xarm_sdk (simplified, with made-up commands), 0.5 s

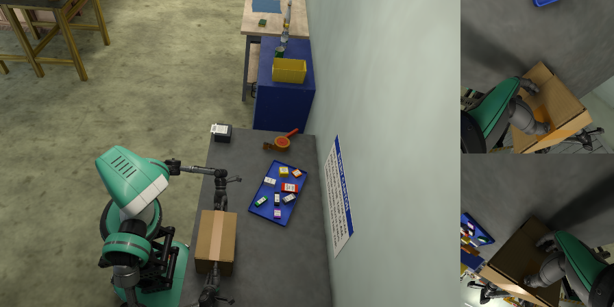R 433 -160 924, -2 100 -1, 9 -1 -100, 72, tips 15 3 125, 21 90 126, 4 90 125, -12 91 122, -28 93 108. L 432 135 927, 2 -100 -1, -10 -1 100, 72, tips 15 -3 124, 24 -90 125, 6 -90 125, -10 -40 66, -22 -39 60. Base. Camera 500 -738 2457, -3 65 -76, 100 8 3
right.set_servo_cartesian([433.1, -160.0, 924.5, -90.5, -5.2, 1.1])
right.set_gripper_position(635)
right.move_thumb(15.2, 3.4, 124.7)
right.move_index(20.8, 89.8, 125.6)
right.move_middle(4.3, 90.4, 125.2)
right.move_ring(-12.3, 91.5, 122.0)
right.move_little(-28.0, 92.8, 108.0)
left.set_servo_cartesian([432.4, 135.3, 927.0, 90.6, -5.6, 1.3])
left.set_gripper_position(640)
left.move_thumb(14.9, -2.7, 123.8)
left.move_index(23.8, -90.2, 125.4)
left.move_middle(5.9, -89.8, 124.8)
left.move_ring(-10.0, -40.2, 66.5)
left.move_little(-21.7, -39.0, 60.1)
base.move(0.0, 0.0, 0.0)

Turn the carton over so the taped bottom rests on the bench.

right.set_servo_cartesian([432.2, -155.6, 930.1, -90.3, -6.7, 1.1])
right.set_gripper_position(641)
right.move_thumb(15.2, 3.4, 123.7)
right.move_index(20.8, 90.9, 124.6)
right.move_middle(4.2, 89.8, 125.4)
right.move_little(-28.0, 93.3, 108.1)
left.set_servo_cartesian([431.8, 130.8, 933.1, 90.3, -7.4, 1.4])
left.move_thumb(15.0, -3.7, 124.9)
left.move_index(23.8, -90.3, 125.4)
left.move_middle(6.5, -91.6, 126.2)
left.move_ring(-10.2, -40.6, 66.1)
left.move_little(-21.3, -39.8, 59.6)
base.move(0.0, -0.1, 0.0)
